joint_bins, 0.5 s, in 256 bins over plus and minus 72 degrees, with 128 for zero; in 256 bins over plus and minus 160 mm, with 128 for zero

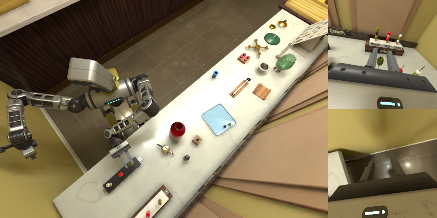R joints 59 122 -36 121 -86 99 78, 236 -530 971, 13 -39 -91, -95 -31 0, 45. L joints 121 -4 -114 103 -139 98 121, 516 -37 986, 98 18 -12, 18 -98 0, 27. Torso joints 242. Base. Camera 618 96 1905, -33 18 -92, 41 91 4

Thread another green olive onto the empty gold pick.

128 128 128 128 128 128 128 105 130 124 121 129 123 131 134 18 129 128 128 128
